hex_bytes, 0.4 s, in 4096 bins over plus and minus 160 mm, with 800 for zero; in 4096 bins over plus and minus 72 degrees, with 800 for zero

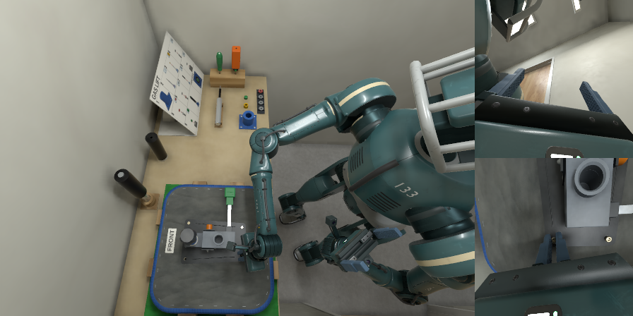R 37 871 60, -32 94 -6, -16 1 99, 10. L 332 543 53, 9 -99 -8, -81 -2 -59, 110. Base. Camera 964, 2 89 45, 100 -3 0

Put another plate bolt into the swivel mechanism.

7FC7FD804800800800D25800800800800800800000800800800
